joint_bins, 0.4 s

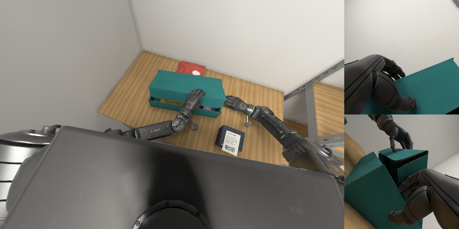R joints 32 44 -61 50 -13 68 35, 504 -242 876, 43 62 -65, 1 72 69, 40, tips 12 13 104, 18 66 105, 4 66 105, -11 66 103, -23 68 92. L joints 14 17 -66 96 -87 -41 120, 460 -85 971, 72 -51 -47, -54 1 -84, 43, tips 13 -11 105, 18 -67 105, 4 -66 105, -11 -67 102, -23 -69 91. Torso joints 844. Base. Camera 108 9 1491, 40 7 -91, 18 -98 0

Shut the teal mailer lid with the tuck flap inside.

128 128 128 128 128 128 128 117 128 128 128 128 128 128 128 128 128 128 128 128 128 128 128 133 126 115 105 90 110 164 125 130 128 128 128 128 128 128 128 128 128 128 128 128 129 128 128 128 128 128
